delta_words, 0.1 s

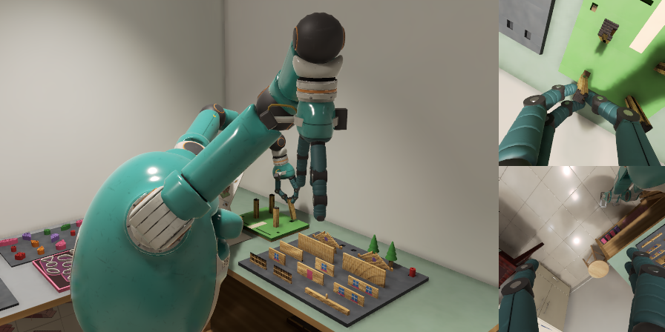R 100 264 748, 0 100 0, -1 0 100, 126, tips 0 -75 146, 12 74 147, -12 74 147. L 159 684 1866, 24 97 -5, -87 24 43, 2, tips 0 12 145, 12 -14 147, -12 -2 144. Base. Camera 789, 0 28 96, 100 0 0

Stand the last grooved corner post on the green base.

R right 0 L left 4 down 2 near 3 tipnear 1 cw 1 tipright 1 close 2t500493497i500509497m500500500 B500500500
